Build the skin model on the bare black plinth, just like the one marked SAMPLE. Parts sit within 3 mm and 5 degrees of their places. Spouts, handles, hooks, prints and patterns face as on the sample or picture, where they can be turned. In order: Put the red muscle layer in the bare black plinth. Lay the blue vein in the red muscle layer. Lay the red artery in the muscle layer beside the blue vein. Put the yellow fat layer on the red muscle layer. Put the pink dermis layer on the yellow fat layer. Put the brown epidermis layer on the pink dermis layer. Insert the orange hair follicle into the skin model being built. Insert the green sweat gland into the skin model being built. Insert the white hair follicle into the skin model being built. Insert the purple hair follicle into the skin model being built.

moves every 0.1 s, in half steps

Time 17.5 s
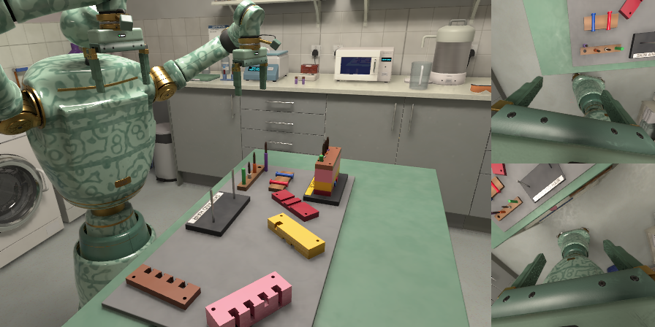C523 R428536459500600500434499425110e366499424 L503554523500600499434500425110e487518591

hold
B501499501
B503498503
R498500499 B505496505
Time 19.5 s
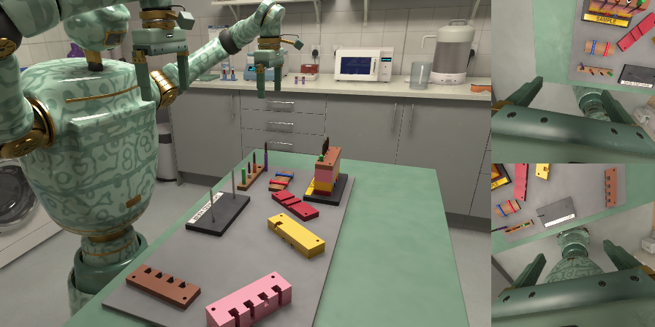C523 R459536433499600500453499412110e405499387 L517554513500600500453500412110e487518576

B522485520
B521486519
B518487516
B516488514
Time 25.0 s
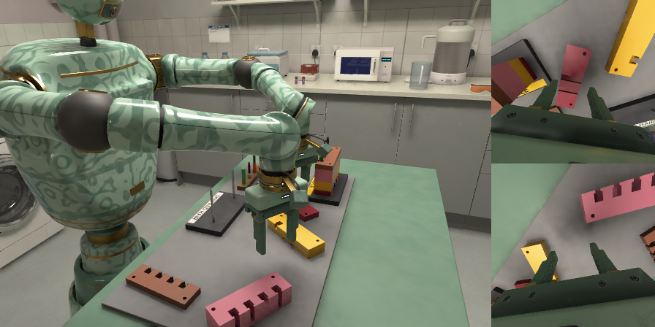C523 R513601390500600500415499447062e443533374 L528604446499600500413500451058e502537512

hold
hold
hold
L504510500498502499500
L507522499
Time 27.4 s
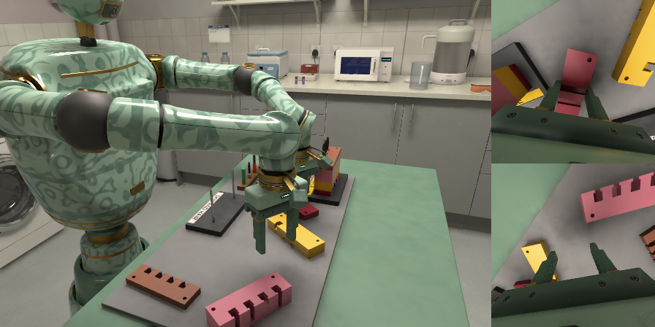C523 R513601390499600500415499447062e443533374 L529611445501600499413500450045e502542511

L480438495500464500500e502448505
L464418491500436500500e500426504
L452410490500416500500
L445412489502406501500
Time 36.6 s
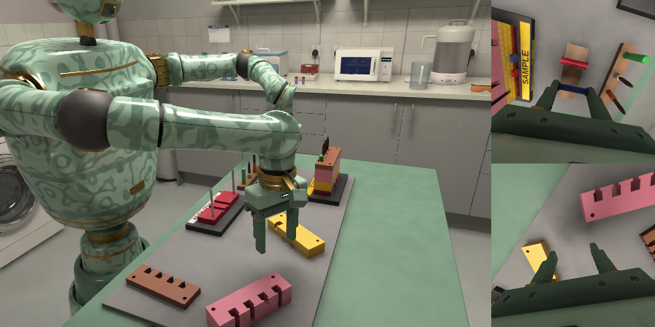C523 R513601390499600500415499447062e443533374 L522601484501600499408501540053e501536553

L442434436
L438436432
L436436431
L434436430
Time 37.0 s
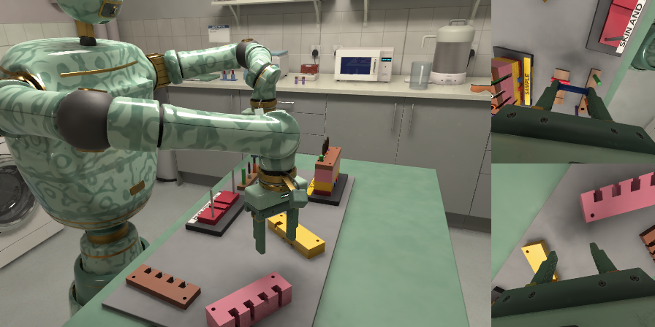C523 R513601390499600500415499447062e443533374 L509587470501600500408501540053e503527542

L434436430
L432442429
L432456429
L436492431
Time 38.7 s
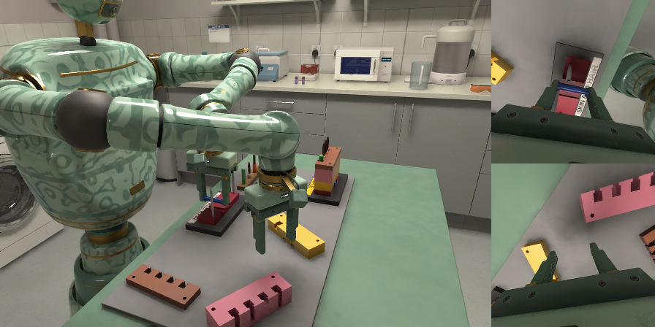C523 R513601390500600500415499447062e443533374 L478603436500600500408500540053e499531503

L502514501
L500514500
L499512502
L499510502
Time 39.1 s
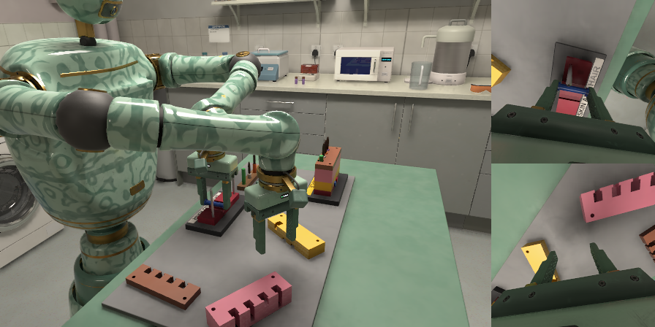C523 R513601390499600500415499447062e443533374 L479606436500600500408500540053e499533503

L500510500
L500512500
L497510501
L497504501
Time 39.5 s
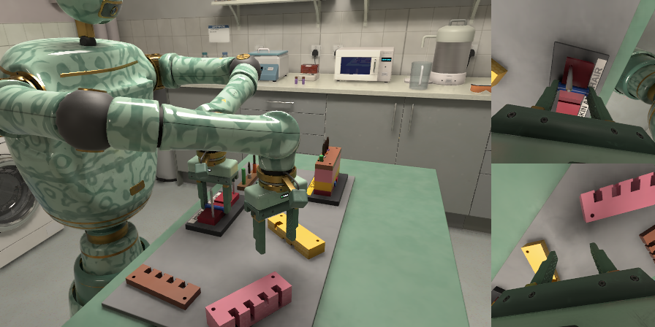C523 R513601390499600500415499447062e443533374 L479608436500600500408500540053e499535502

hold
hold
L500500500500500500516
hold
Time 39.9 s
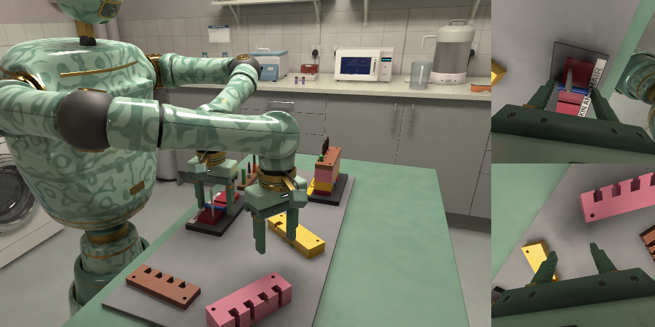C523 R513601390500600500415499447062e443533374 L479609436500600500408500540069e499535502

hold
hold
L497492501
L499476502
L505452504
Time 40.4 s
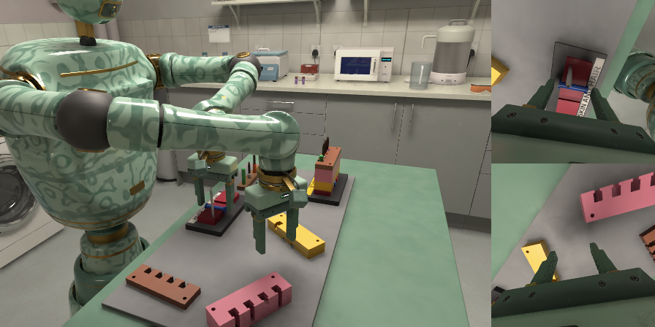C523 R513601390499600500415499447062e443533374 L479605437500600500408500540069e499534503

L512424512
L527408527500500500503
L542408541
L559426556
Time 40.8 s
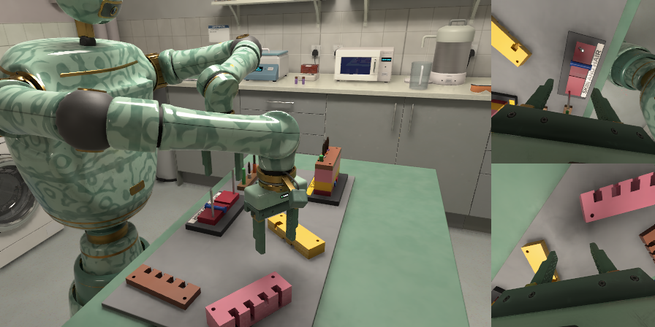C523 R513601390500600500415499447062e443533374 L486587443501600499408501540072e501522511

L571452568
L578490576
L577528575
L574552572
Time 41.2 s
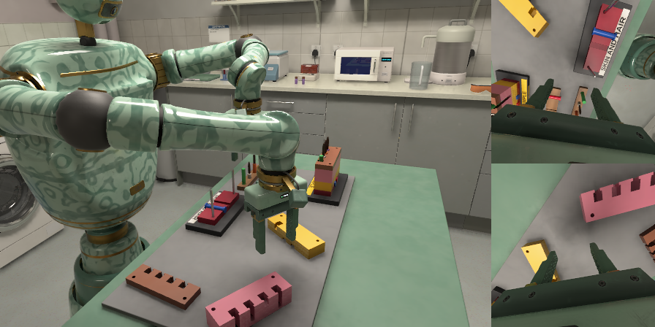C523 R513601390500600500415499447062e443533374 L502587459500600499408500540072e503523528

L574560572
L571558568
L568556567
L554546553
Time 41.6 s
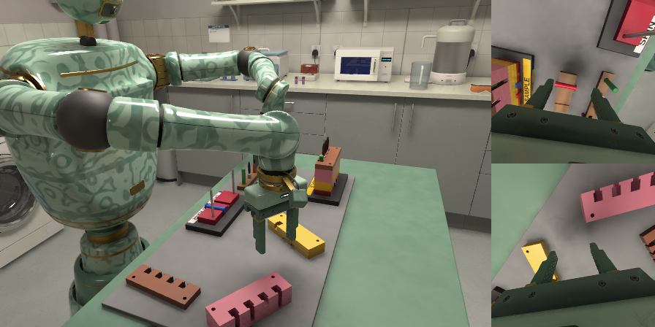C523 R513601390500600500415499447062e443533374 L517600473500600499408500540072e503533542

L538532536
L520516519
hold
hold
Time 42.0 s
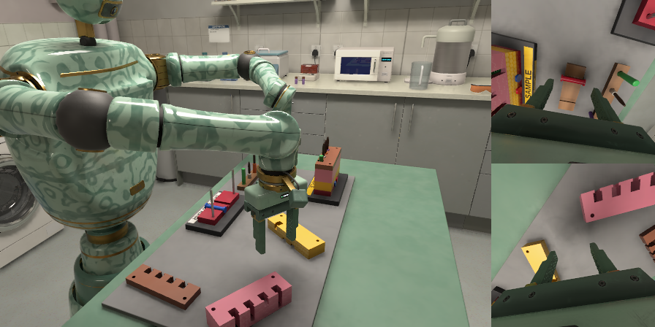C523 R513601390500600500415499447062e443533374 L521603476500600499408501540072e503536545

L497498501
hold
L500504500
L498516499
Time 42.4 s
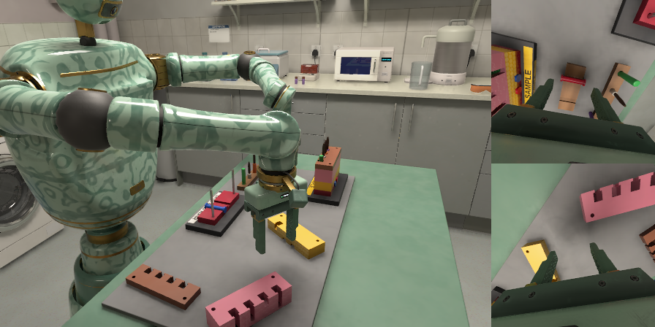C523 R513601390500600500415499447062e443533374 L521604476500600499408501540072e503536545

L498530499
L500540500
L499538502
L497526501
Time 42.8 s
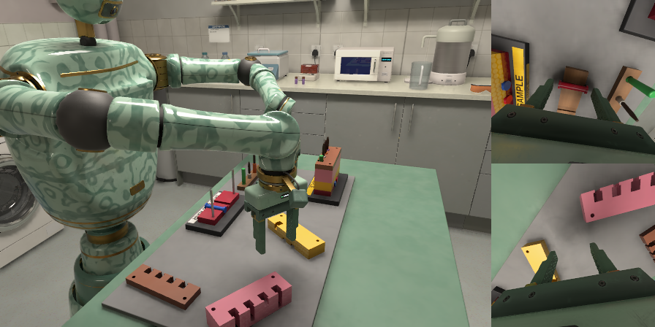C523 R513601390499600500415499447062e443533374 L521611476500600499408500540072e503541545

L498512499
hold
hold
L499498502500500500476
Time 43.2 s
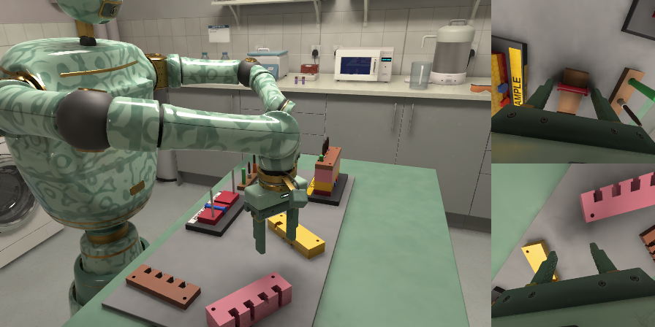C523 R513601390500600500415499447062e443533374 L521612476500600499408501540072e503542544

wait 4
L500498500500500500494
hold
hold
hold
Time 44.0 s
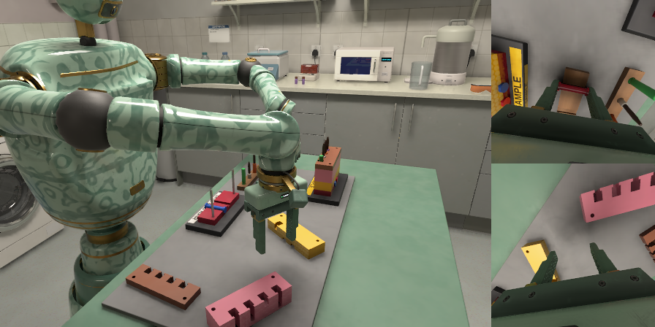C523 R513601390500600500415499447062e443533374 L521612476500600499408500540053e503542544

L497486501
L495470497
L484448488
L468430473
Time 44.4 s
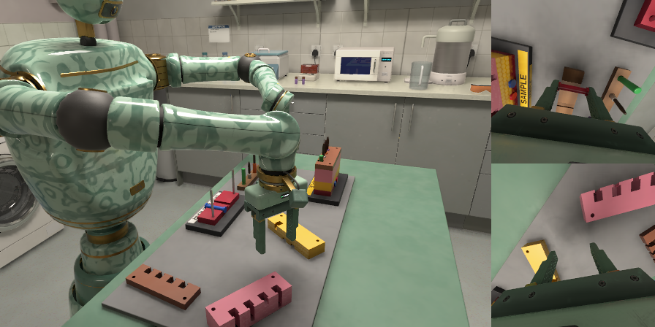C523 R513601390499600500415499447062e443533374 L519604475501600499408501540053e503538544

L452424461
L441422451
L435422446
L435424446
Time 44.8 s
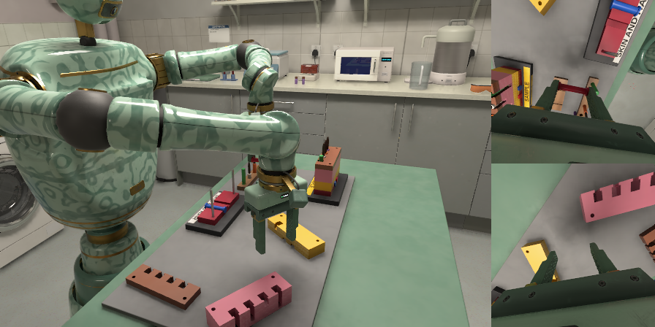C523 R513601390499600500415499447062e443533374 L506588464501600500408501540053e503527537

L433426445
L433434445
L436470449
L441512451
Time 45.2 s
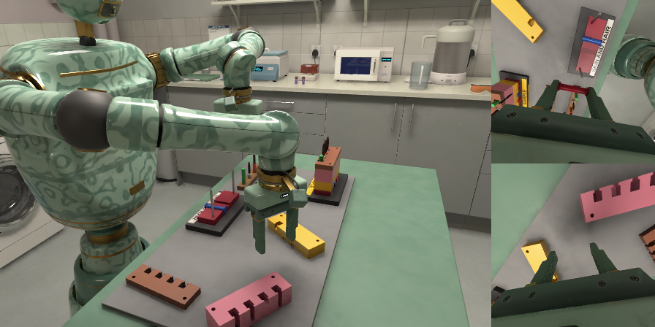C523 R513601390500600500415499447062e443533374 L493578453501600500408500540053e502517525

L450556457
L456586463
L461592470
L468582475
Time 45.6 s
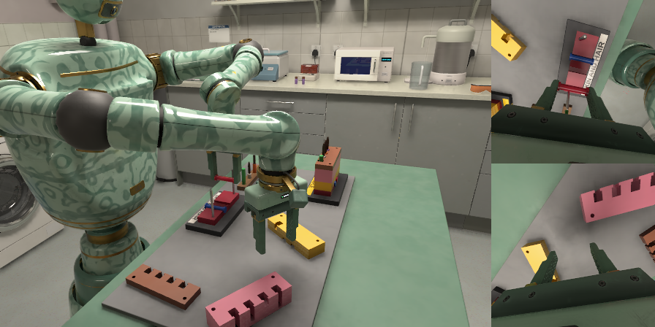C523 R513601390499600500415499447062e443533374 L485593446500600500408500540053e502525514

L476562481
L486538488
L491518496
hold
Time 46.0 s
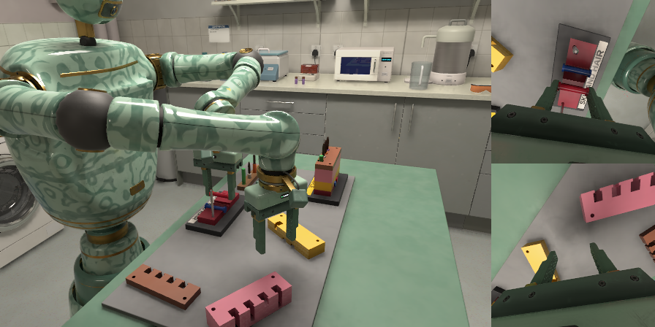C523 R513601390500600500415499447062e443533374 L481603443500600500408500540053e502532510

hold
hold
L500506500
L500514500
L500514500
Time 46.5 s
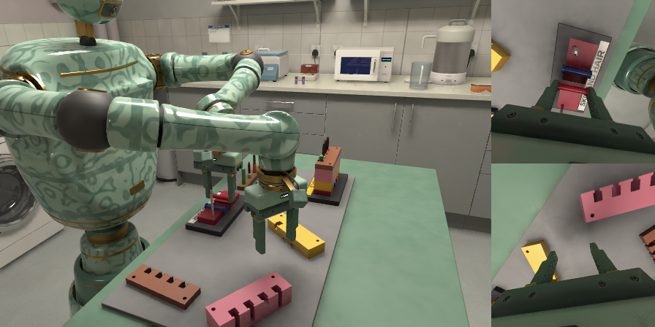C523 R513601390500600500415499447062e443533374 L481605443500600500408500540053e502533510

L500510500
L499510502
L499512502
L499512502
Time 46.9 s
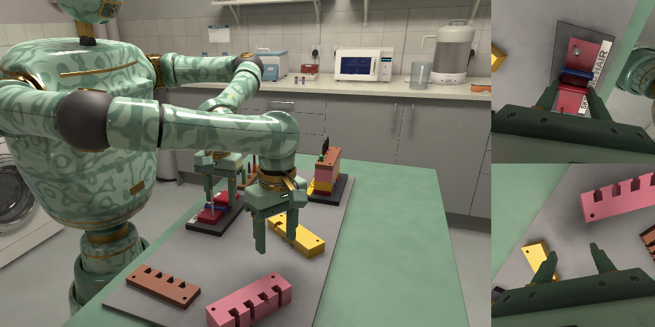C523 R513601390500600500415499447062e443533374 L481607443500600500408500540053e502535510

L498510499
L498506499
hold
hold
L499500502498500499516
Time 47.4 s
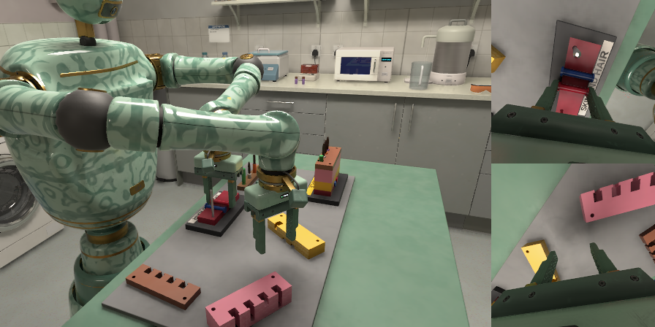C523 R513601390500600500415499447062e443533374 L481608443500600500408500540053e502536509

hold
hold
hold
R502498505 L498490499
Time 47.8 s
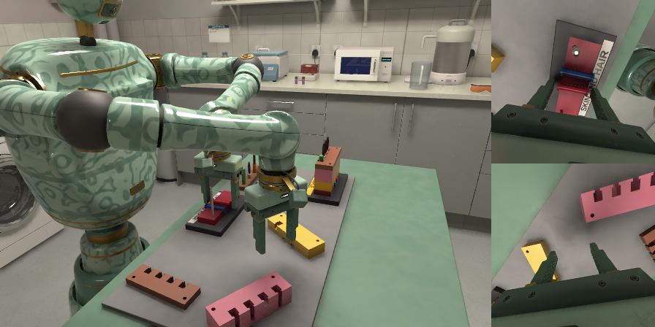C523 R513601390500600500415499447062e443533374 L481609443500600499408501540069e502536510

R507498517 L500476500
R515498537 L501452503
R526500562 L503426508
R532500576 L508408524
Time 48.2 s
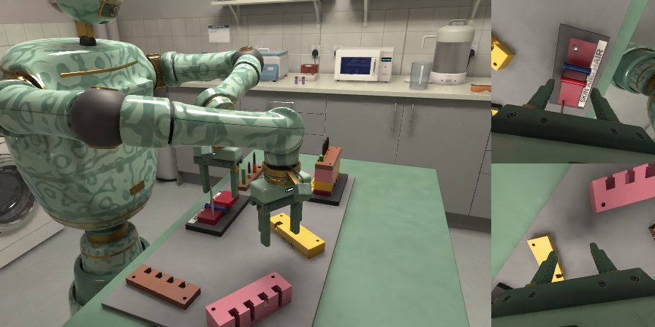C523 R516601398499600500415499447062e447533380 L482599444501600499408501540069e502529511

R536498580 L516404544
R531496569501500498500 L528414565502500501460
R521498548 L536434585502500501460
R510500525 L540464595502500501460
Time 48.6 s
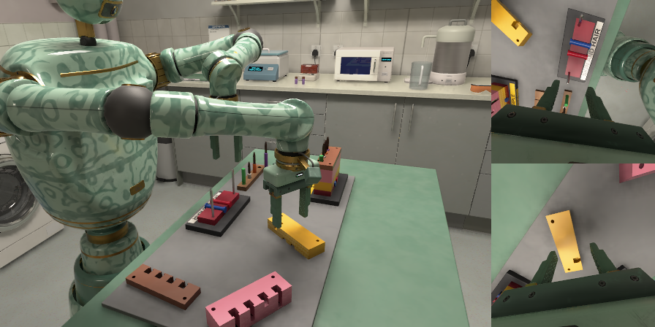C523 R522601412500600500415500447062e453535393 L487581457501600499408501540036e502517527

L543492603502500501489
L546514607
R500498500 L546526607
L545530604
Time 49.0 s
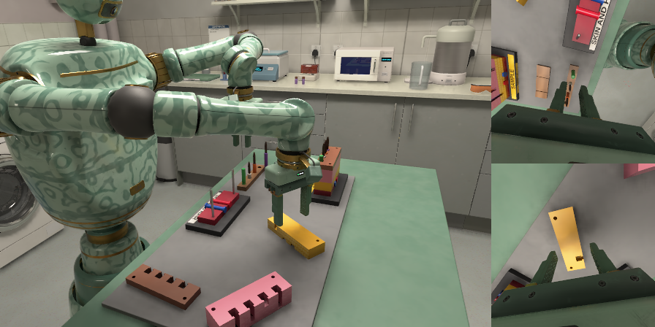C523 R523601413500600500415500447062e453535394 L496582479500600499408501540025e500521551

L541530598
L532526580
L522516555
L512508530
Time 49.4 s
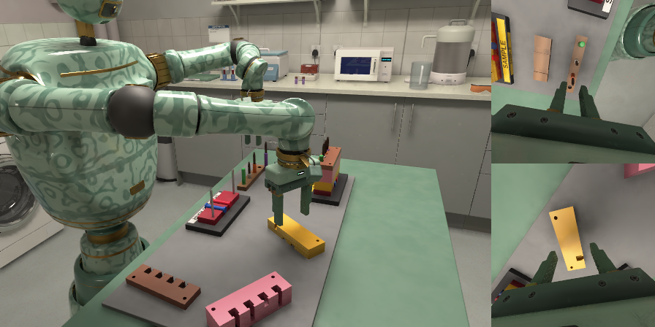C523 R523601413500600500415500447062e453535394 L503587495500600499408500540025e495527567

hold
hold
L500500500
hold
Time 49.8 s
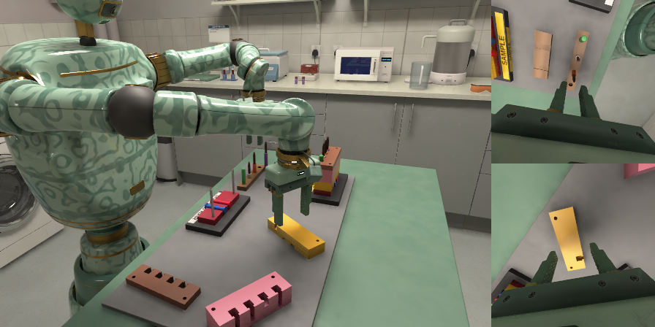C523 R523601413500600500415500447062e453535394 L504588497500600499408500540025e494527568

R502506501
R505518503
R505530503
R505540503
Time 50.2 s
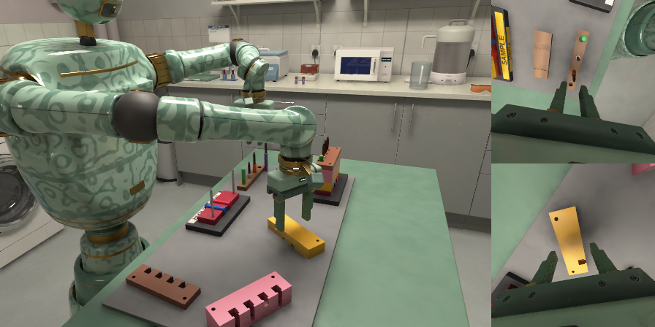C523 R524606413500600500415500447062e454538396 L504588497500600499408500540025e494527568

R504538500498502499500
R502526501
R500512500500500500500
R498504499
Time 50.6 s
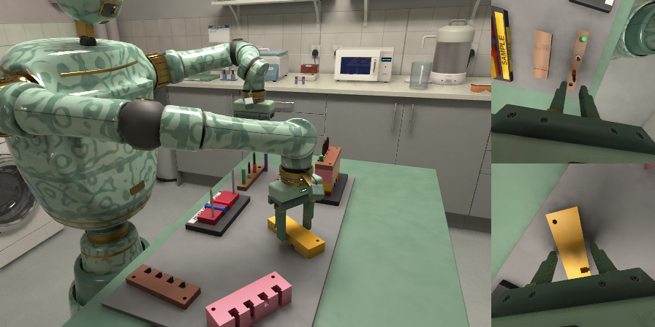C523 R524611413500600500415500448062e455542399 L504588497500600499408500540025e494527568

hold
hold
R500498500500500500477
hold
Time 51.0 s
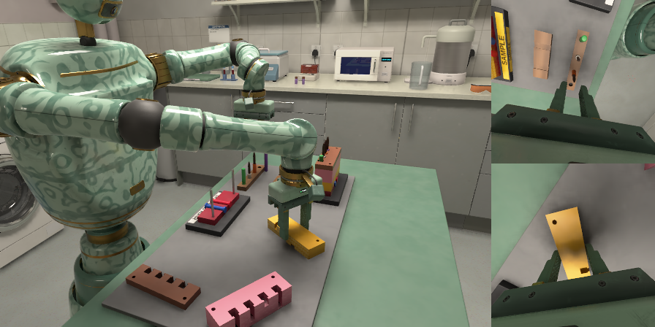C523 R524611413499600500415500448045e455542399 L504588497500600499408500540025e494527568

hold
hold
hold
R497500501500500500493
R497500501500500500504
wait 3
R500500500
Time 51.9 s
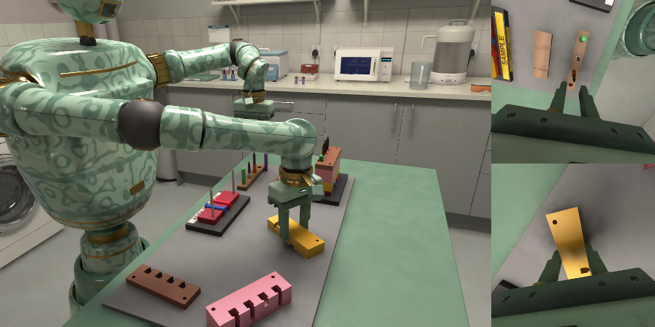C523 R524611413499600500415500448045e455542399 L504588497500600499408500540025e494527568

hold
hold
hold
hold
R497484501
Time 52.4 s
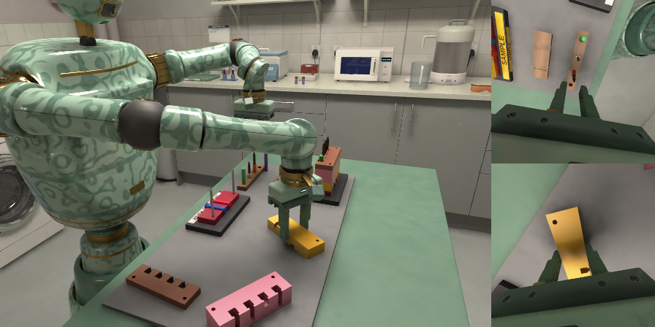C523 R524611413499600500415499447045e455542399 L504588497500600499408500540025e494527568

R496466503500502500500
R481438511501512498500
R460420523500524500500
R439414533500534500500
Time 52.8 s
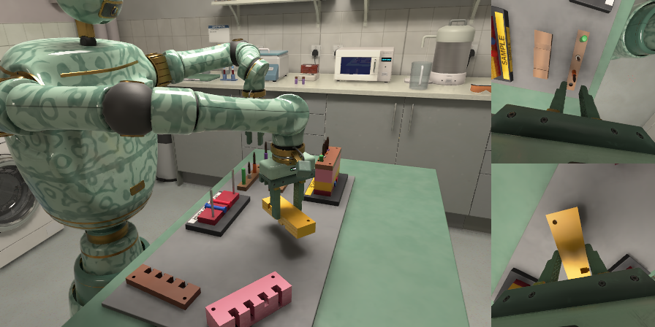C523 R519597417500600499409500458045e452533391 L504588496500600499408500540025e494527568

R423420543502542501500e468448438
R414428549502548501500
R411438550501552503500
R405454554501556503500
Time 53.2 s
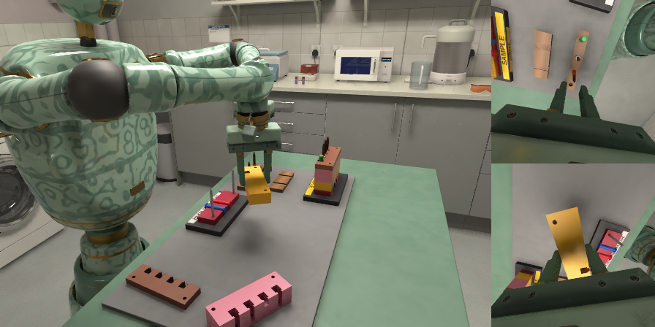C523 R501583426500600500400500493045e446523380 L504588497500600499408500540025e494528568

R400468558502558501500
R401484556502556501500
R409492549501552503500
R432498538501540503500
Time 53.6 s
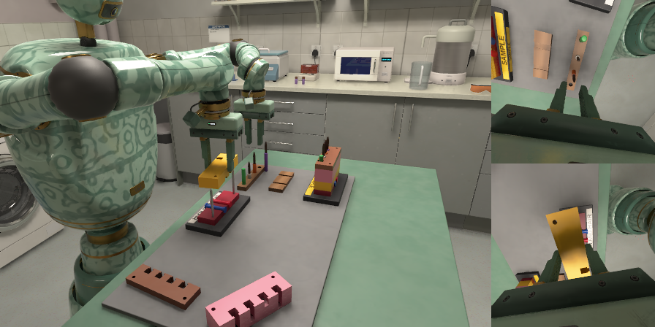C523 R481581437500600500405500532045e442522375 L504588497500600499408500540025e494528568

R456498525501526503500
R479498512
R491498505500504500500
R497500501
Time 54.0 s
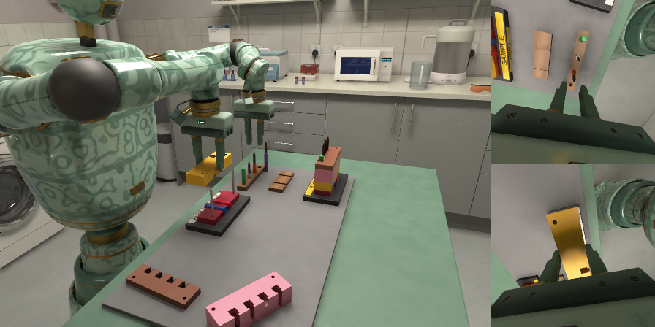C523 R477581439500600500408500540045e442522375 L504588497500600499408500540025e494528568

hold
hold
R500498500
R505498503
R513500509
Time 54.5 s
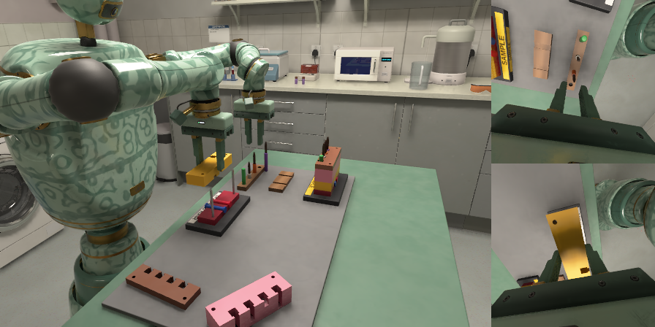C523 R477581439500600500408500540045e443522375 L504588497500600499408500540025e494528568

R517508511498498499500
R513516509
R509518504
R504518502
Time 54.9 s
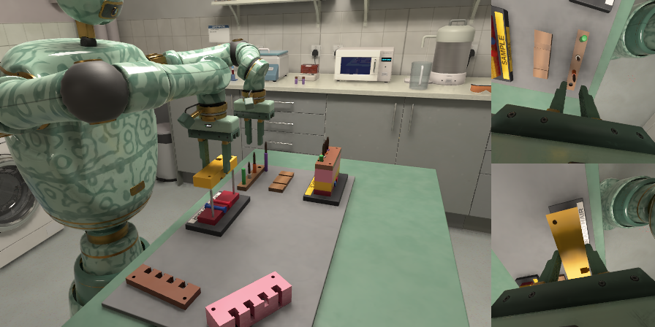C523 R481584441500600499408500539045e445524378 L504588497500600499408500540025e494528568

R500522500
R497532501
R497544501
R500554500
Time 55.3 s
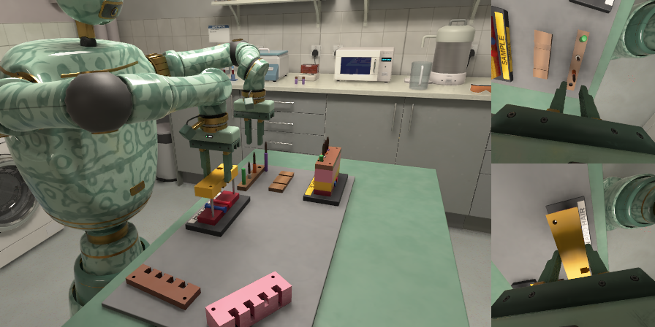C523 R481591441500600499408500539045e446528378 L504588497500600499408500540025e494528568

R498556499
R498546499
R497534501
R499522502
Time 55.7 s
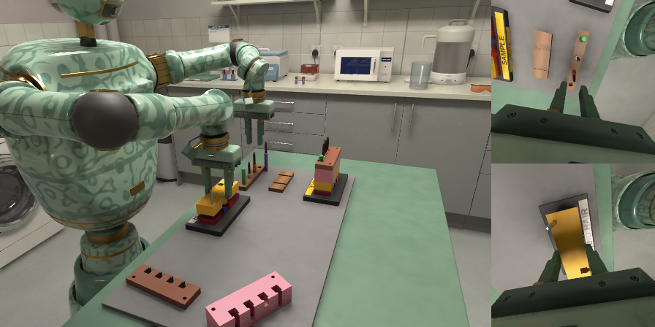C523 R481602441500600499408501539045e446534378 L504588497500600499408500540025e494528568

R498510499
R498502499
hold
hold
R499500502500500500516
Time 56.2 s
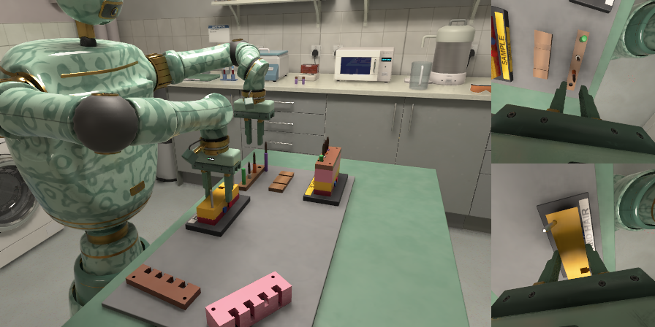C523 R481603441500600499408501539045e446535378 L504588497500600499408500540025e494528568

hold
hold
R498498499
R498490499
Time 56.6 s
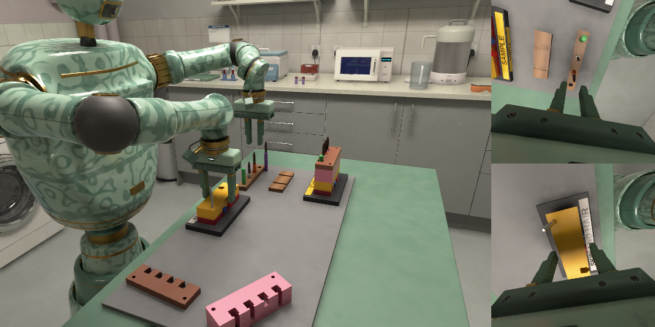C523 R481604441500600499408500539061e446535378 L504588497500600499408500540025e494528568

R498478499
R500458496
R503432488500502500500e490466488
R507420468500508500500
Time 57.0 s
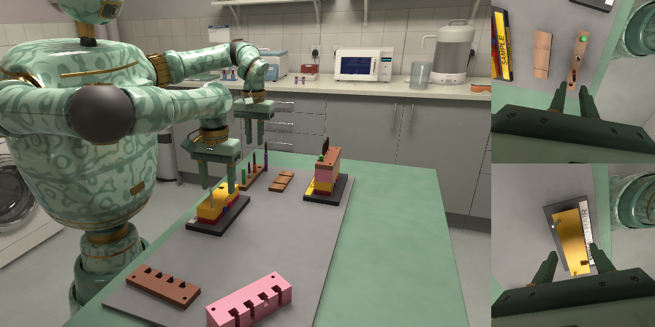C523 R481595440500600499408501540061e445531377 L504588497500600499408500540025e494528568

R511424441500514500500
R516440417500518500500
R522462401500520500500
R521484394499522502500
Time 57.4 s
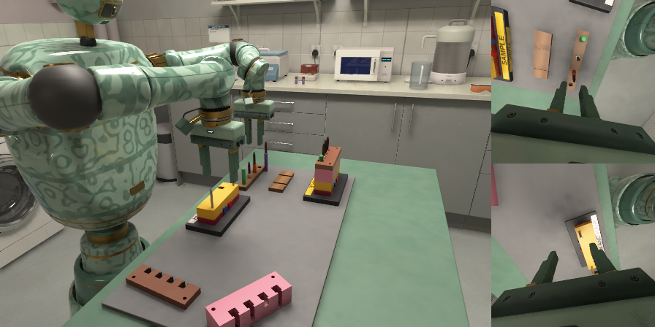C523 R485582424500600500414500551061e437523368 L504588497500600499408500540025e494528568

R521502394499522502500
R521518394500522500500
R522530397498522499500
R522536397498520499500
